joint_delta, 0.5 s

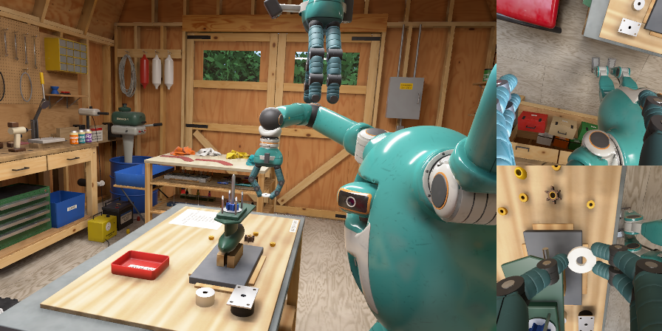R joints 97 86 -74 128 -75 85 72, 355 -252 206, 1 1 -100, -99 15 -1, 23, tips 0 -20 145, 12 20 147, -12 21 146. L joints 11 144 30 88 -34 109 -64, 305 316 504, 0 0 -100, 0 -100 0, 126, tips 0 75 145, 12 -74 147, -12 -74 147. Torso joints 475. Base. Camera 384 862 485, 3 -98 -17, -100 -4 5

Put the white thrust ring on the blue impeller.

R626313525290569614490485t500507498i500495498m500495498 B500500500
